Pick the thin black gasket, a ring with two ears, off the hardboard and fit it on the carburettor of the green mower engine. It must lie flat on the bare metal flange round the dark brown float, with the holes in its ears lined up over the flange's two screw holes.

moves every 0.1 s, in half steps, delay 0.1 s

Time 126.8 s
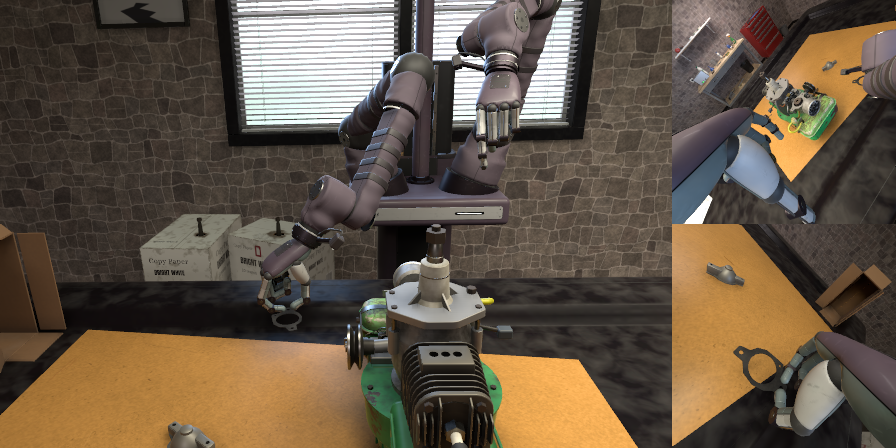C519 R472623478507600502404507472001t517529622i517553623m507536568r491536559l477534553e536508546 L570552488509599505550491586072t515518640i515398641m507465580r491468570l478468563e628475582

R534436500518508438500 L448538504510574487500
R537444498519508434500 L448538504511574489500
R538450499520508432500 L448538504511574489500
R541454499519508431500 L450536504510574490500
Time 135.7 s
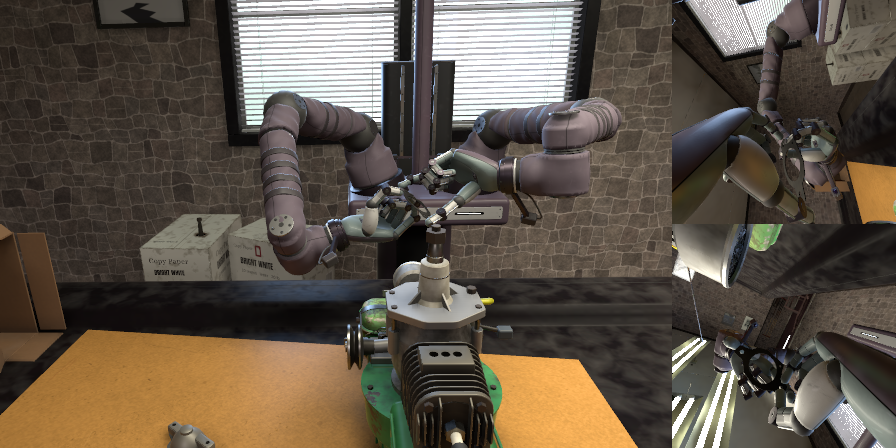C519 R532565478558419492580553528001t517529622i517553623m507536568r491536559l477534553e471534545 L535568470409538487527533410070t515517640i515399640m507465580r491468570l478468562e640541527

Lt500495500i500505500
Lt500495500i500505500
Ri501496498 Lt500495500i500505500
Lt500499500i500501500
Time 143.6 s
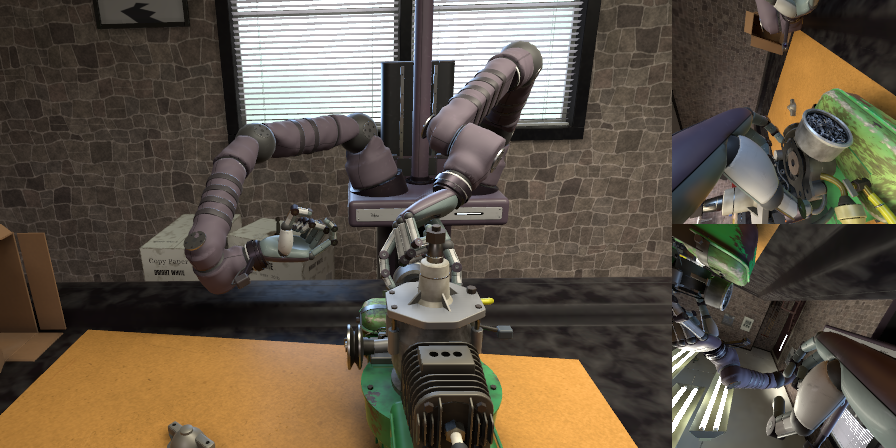C519 R490577487558419492580553528016t515519621i516565622m507535579r491532570l478532562e451554558 L531591432498580440600501498061t515511640i515406640m507464570r491465561l478466555e601512536

L501510501
L501508501
L503504503
hold
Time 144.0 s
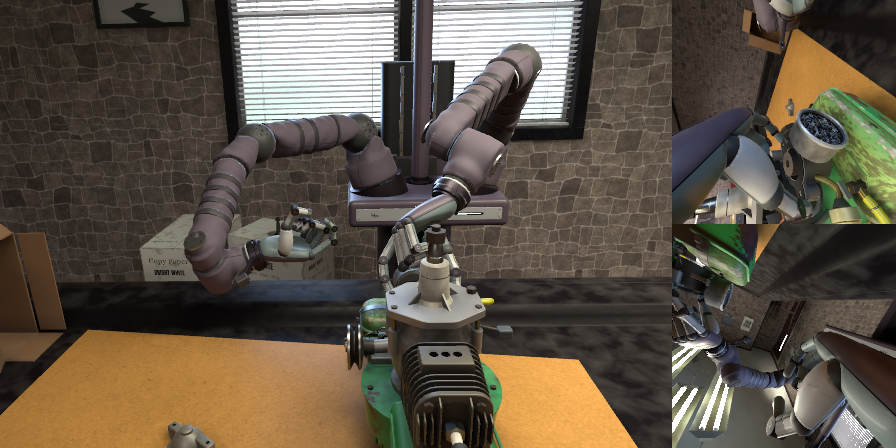C519 R490577487557419492580553528016t515519621i516565622m507535579r491532570l478532562e451554558 L530593432499580440600501499061t515511640i515406640m507464570r491465561l478466555e601513536

hold
hold
L503500500
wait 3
Lt501497501i501505501
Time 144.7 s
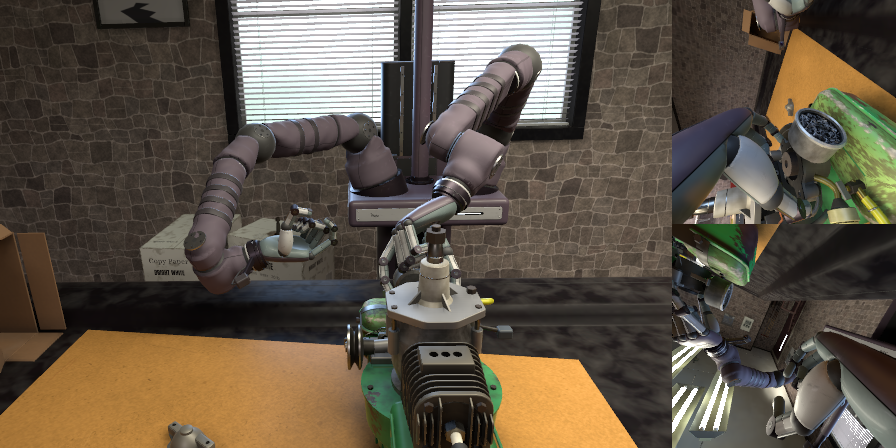C519 R490577487557419492580553528016t515519621i516565622m507535579r491532570l478532562e451554558 L530594432499580440600501499063t515512640i514404640m507464570r491465561l478466555e601513536

Lt500499500i500502500
Lt500501500i500499500
Lt500503500i500497500
Lt500504500i500495500
Lt500505500i500493500m500501504r500502504l500501503
Lt500504500i500495500m500501507r500502506l500502505
Li500498500m500501507r500502506l500501506
L501494501m500500505r500501505l500501504
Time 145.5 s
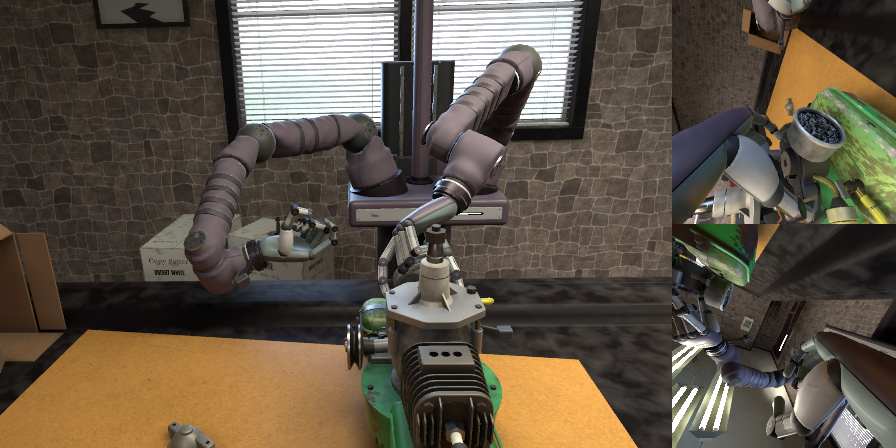C519 R490577487557419492580553528016t515519621i516565622m507535579r491532570l478532562e451554558 L531594432499580440600501499072t515518640i514397640m507465575r491467566l478468559e601513535

L503486503m500500503
L501476504l500500501
L504460507m500500501l500500501
L506446511
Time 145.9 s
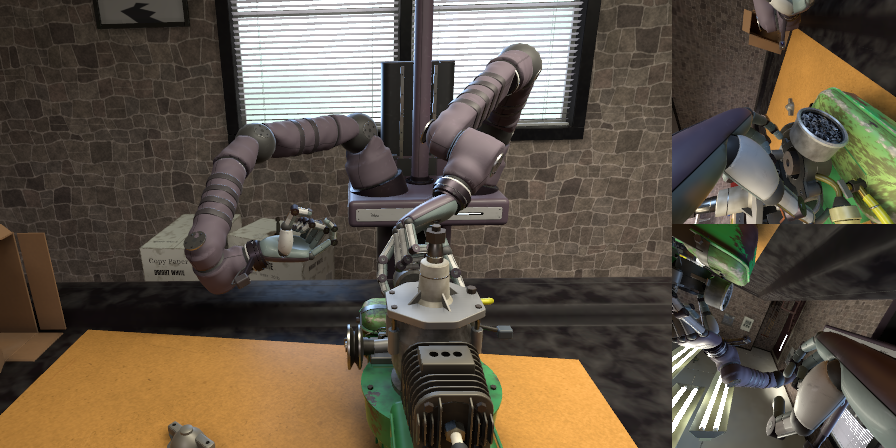C519 R490577487557419492580553528016t515519621i516565622m507535579r491532570l478532562e451554558 L531592432499580440600501499072t515518640i514397640m507465579r491468570l478468562e601512536

L515434524
L525424537
L539420557
L549418567
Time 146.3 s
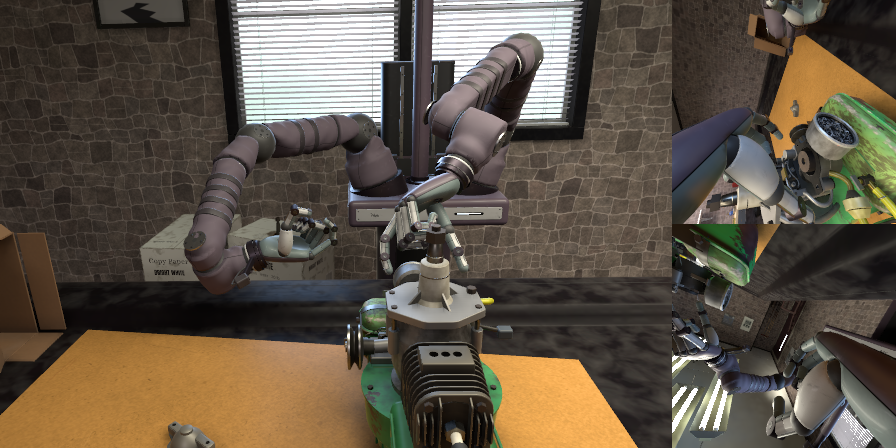C519 R490577487557419492580553528016t515519621i516565622m507535579r491532570l478532562e451554558 L532583435499580440600501499072t515518640i514397640m507465579r491468570l478468563e603506540

L554420573
L554424570
L552430564
L546438558
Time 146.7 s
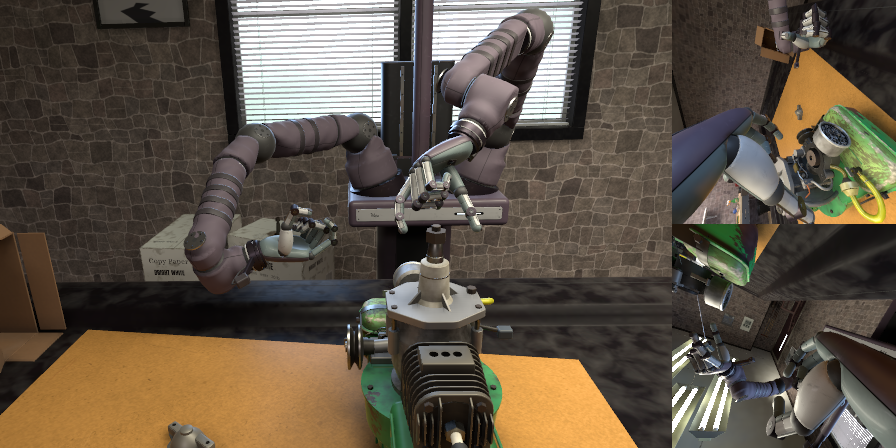C519 R490577487558419492580553528016t515519621i516565622m507535579r491532570l478532562e451554558 L540570446498580440600501499072t515518640i514397640m507465580r491468570l478468563e612493550

L539446551
L535452544
L528460537
L524466530
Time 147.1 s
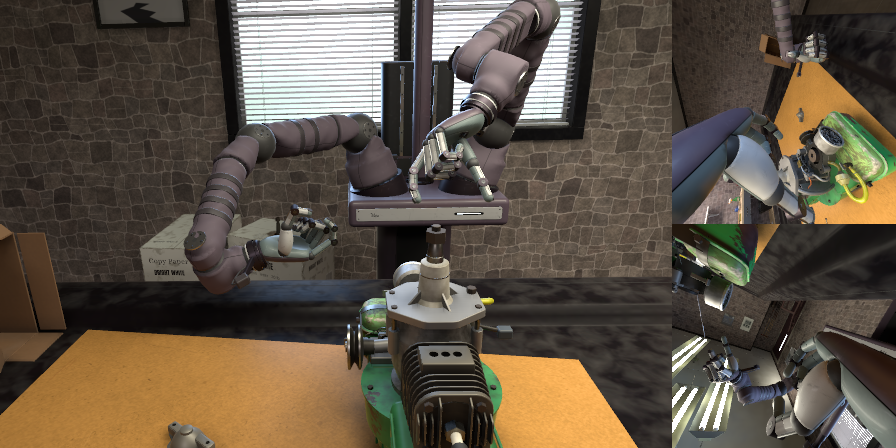C519 R490577487558419492580553528016t515519621i516565622m507535579r491532570l478532562e451554558 L547560454498580440600501499072t515518640i514397640m507465580r491468570l478468563e619486560

L517478520
hold
hold
hold
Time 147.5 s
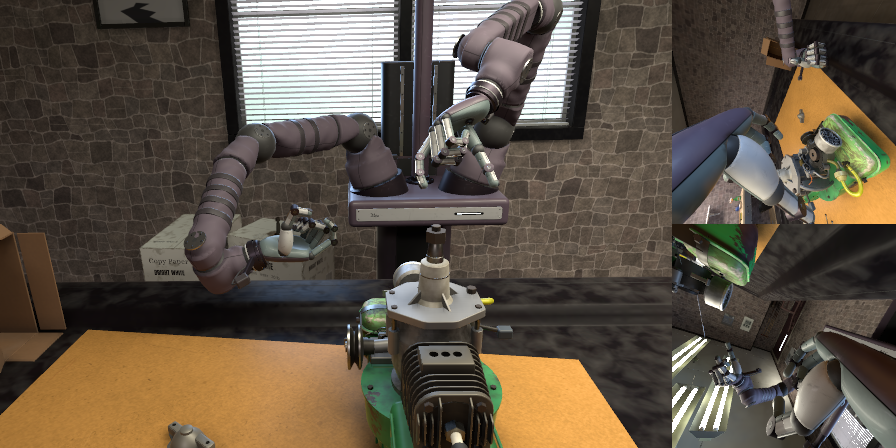C519 R490577487558419492580553528016t515519621i516565622m507535579r491532570l478532562e451554558 L550556458499580440600501499072t515518640i514397640m507465580r491468570l478468563e621483564

hold
hold
hold
hold
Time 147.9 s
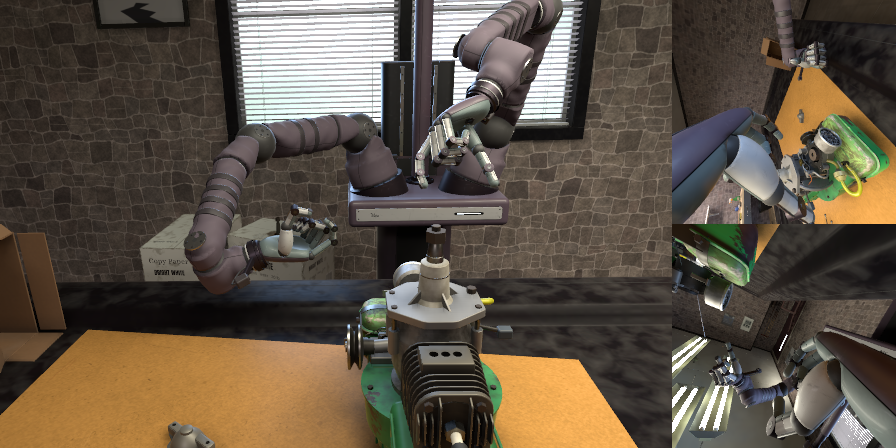C519 R490577487557419492580553528016t515519621i516565622m507535579r491532570l478532562e451554558 L550556458499580440600501499072t515518640i514397640m507465580r491468570l478468563e621483564

hold
hold
hold
hold
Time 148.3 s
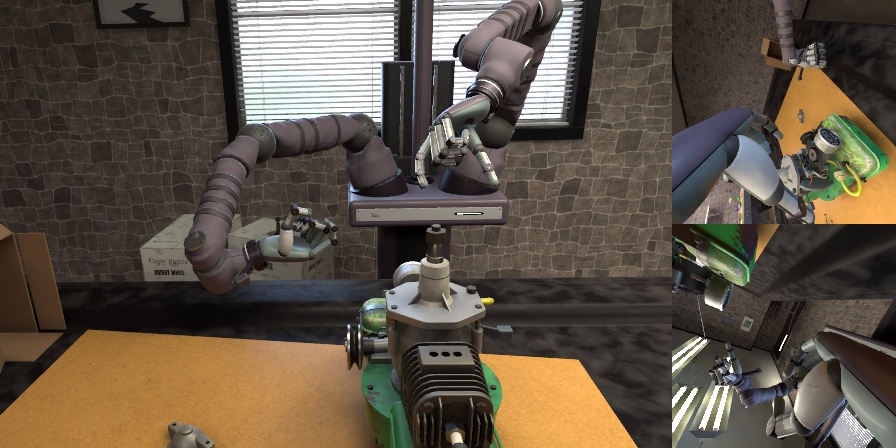C519 R490577487557419492580553528016t515519621i516565622m507535579r491532570l478532562e451554558 L550556458499580440600501499072t515518640i514397640m507465580r491468570l478468563e621483564

done
